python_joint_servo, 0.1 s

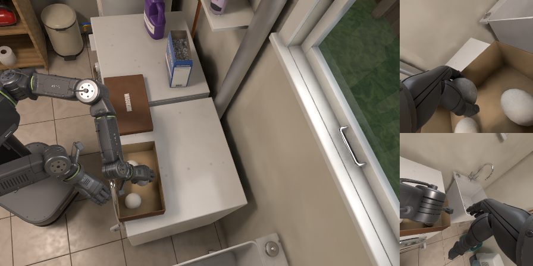R joints 135 6 -116 77 -75 68 -114, 567 36 328, 0 0 -100, 100 0 0, 81, tips 13 -10 103, 18 89 104, 3 90 105, -11 90 102, -24 88 86. L joints 108 23 -120 76 73 -74 98, 655 181 120, 0 0 -100, -76 -65 0, 50, tips 13 -8 104, 18 -69 105, 3 -72 105, -11 -71 102, -23 -67 92. Torso joints 687. Camera 817 -83 1340, -5 44 -90, 86 47 19
right.servo_j([2.363, 0.099, -2.028, 1.338, -1.312, 1.181, -1.988])
right.gripper.move(0.081)
right.move_thumb(0.013, -0.010, 0.103)
right.move_index(0.018, 0.089, 0.104)
right.move_middle(0.003, 0.090, 0.105)
right.move_ring(-0.011, 0.090, 0.102)
right.move_little(-0.024, 0.088, 0.086)
left.servo_j([1.883, 0.404, -2.094, 1.330, 1.282, -1.296, 1.703])
left.gripper.move(0.050)
left.move_thumb(0.013, -0.008, 0.104)
left.move_index(0.018, -0.069, 0.105)
left.move_middle(0.003, -0.072, 0.105)
left.move_ring(-0.011, -0.071, 0.102)
left.move_little(-0.023, -0.067, 0.092)
torso.move(0.687)

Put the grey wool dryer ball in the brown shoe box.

left.servo_j([1.789, 0.380, -2.145, 1.312, 1.219, -1.215, 1.784])
left.gripper.move(0.047)
left.move_thumb(0.012, -0.010, 0.104)
left.move_index(0.018, -0.068, 0.105)
left.move_middle(0.003, -0.070, 0.105)
left.move_ring(-0.011, -0.070, 0.102)
